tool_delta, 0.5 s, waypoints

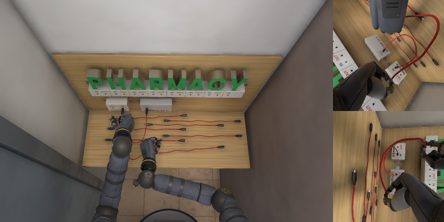R -43 1189 338, 55 62 57, -63 -15 76, 2, tips 13 34 124, 16 56 126, 7 45 63, -10 43 56, -22 42 51. L -216 1062 400, -69 46 56, -72 -44 -53, 2, tips 14 -34 124, 16 -56 126, 7 -45 63, -10 -43 56, -22 -42 51. Base. Camera 1287, 0 92 39, 100 0 0

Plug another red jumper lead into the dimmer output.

R499505498499500501498t501509497i502490496m500500500r500500500l500500500 L497499500503497501498t501490497i501509497m500500500r500501500l501501501
